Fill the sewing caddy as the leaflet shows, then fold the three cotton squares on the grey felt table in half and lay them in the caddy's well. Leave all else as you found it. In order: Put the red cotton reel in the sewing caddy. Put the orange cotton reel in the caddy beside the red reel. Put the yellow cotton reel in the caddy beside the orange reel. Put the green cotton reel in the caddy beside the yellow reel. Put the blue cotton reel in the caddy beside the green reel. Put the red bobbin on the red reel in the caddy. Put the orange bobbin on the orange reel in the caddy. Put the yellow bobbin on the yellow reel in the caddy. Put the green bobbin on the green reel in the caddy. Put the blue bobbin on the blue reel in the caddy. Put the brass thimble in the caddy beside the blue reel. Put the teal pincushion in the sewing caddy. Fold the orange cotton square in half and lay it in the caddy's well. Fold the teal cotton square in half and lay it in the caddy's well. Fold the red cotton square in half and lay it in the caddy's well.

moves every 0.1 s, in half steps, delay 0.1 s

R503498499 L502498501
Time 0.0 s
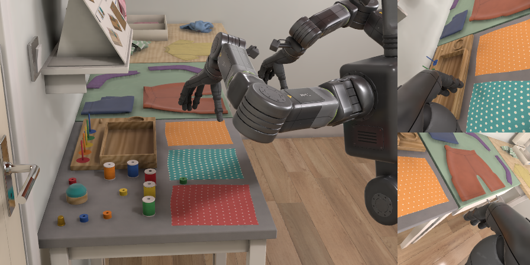C522 R558636673500600500439500580096t515488623i521606624m504606625r487607622l472604602e630581709 L506633615500600500561500421097t515512623i521394624m504394625r487393622l472396602e533598519

B501499503
B505496509
B510492519
B514487529
B519483539
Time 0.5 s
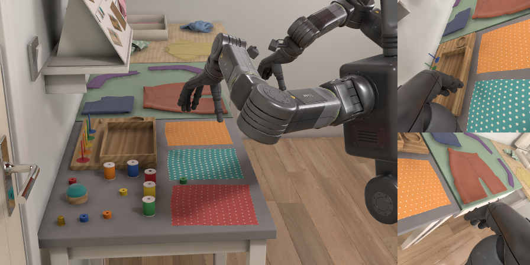C522 R556636672500600500436500577096t515488623i521606624m504606625r487607622l472604602e627581711 L506633613500600500564500423097t515512623i521394624m504394625r487393622l472396602e535598519

L503496503 B524480547
R501498503 B528477555
B531474563
B534472569
L502498501 B538471574
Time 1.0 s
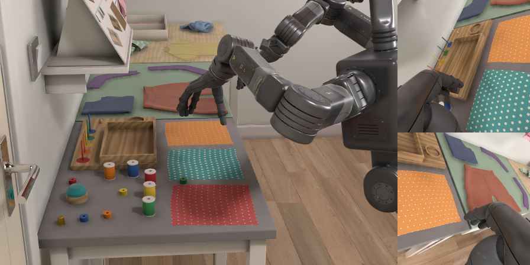C522 R543636673500600500423500563096t515488623i521606624m504606625r487607622l472604602e608581724 L506632605500600500577500437097t515512623i521394624m504394625r487393622l472396602e552598518

B541469578
B542467581
B542467583
B543467584
B542467582
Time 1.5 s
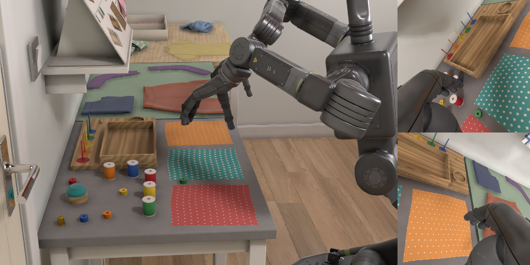C522 R524636670500600500408500538096t515488623i521606624m504606625r487607622l472604602e572581736 L509632593500600500592500462097t515512623i521394624m504394625r487393622l472396602e577598523

B541467581
B539469577
B538470574
B535472568
B531475562
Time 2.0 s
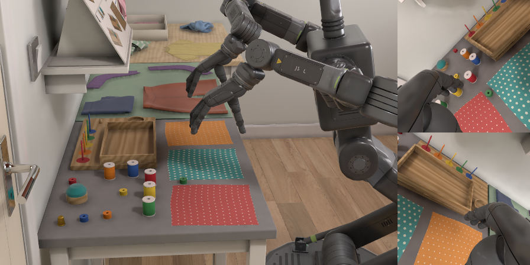C522 R508636661500600500401500510096t515488623i521606624m504606625r487607622l472604602e534581738 L514633583500600500599500490097t515512623i521394624m504394625r487393622l472396602e601598535

B527478554
B523481547
B518484537
B514488527
B509492519
